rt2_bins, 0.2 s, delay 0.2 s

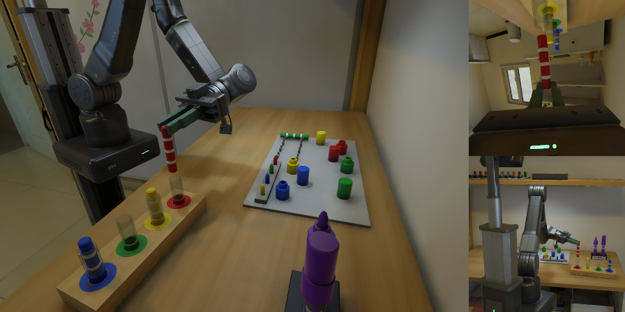R 547 -111 212, -5 -98 -20, 100 -5 0, 16. Base. Camera 934 -409 370, -55 71 -44, 81 59 -5

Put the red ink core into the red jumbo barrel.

0 128 128 119 129 128 128 231 128 128 128
